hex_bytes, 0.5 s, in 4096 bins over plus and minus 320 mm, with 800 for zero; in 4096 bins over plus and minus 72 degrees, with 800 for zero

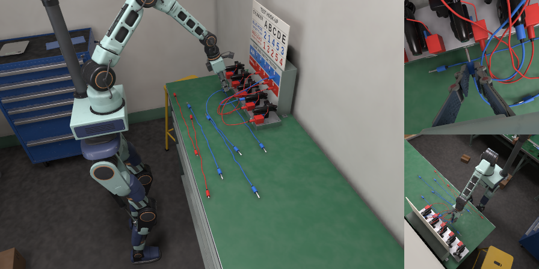R 74 822 1369, 28 96 7, 24 0 -97, 13. Base. Camera 1772, -4 64 77, 100 6 0

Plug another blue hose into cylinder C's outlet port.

8037FF80F7F980680BFF5800800800
